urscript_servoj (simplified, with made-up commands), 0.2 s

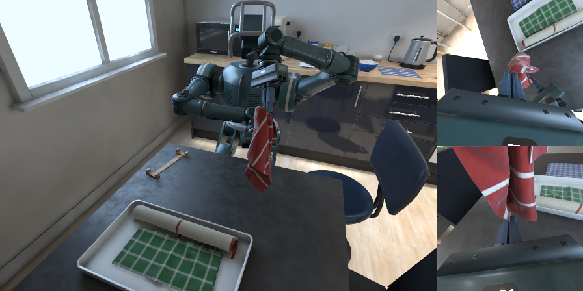R joints 89 -4 -94 97 -153 73 79, 483 196 181, 78 42 -47, 51 -85 9, 2. L joints -48 143 84 91 -89 98 14, 517 206 409, 53 18 -83, -46 -76 -46, 2. Torso joints 274. Base. Camera 1190 333 705, -78 -33 -54, -39 92 0
right: servoj([1.5565, -0.0675, -1.6359, 1.6915, -2.6684, 1.2741, 1.3815])
right: rq_move(251)
left: servoj([-0.8385, 2.4985, 1.4708, 1.5925, -1.5511, 1.7124, 0.2411])
left: rq_move(250)
set_torso([0.274])
set_base([0.000, 0.000, 0.0000])

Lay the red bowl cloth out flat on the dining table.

right: servoj([1.6338, 0.0181, -1.6221, 1.7674, -2.5290, 1.3090, 1.2491])
right: rq_move(255)
left: servoj([-0.8478, 2.4069, 1.4499, 1.6013, -1.5084, 1.6297, 0.1422])
left: rq_move(254)
set_base([0.000, 0.000, 0.0001])
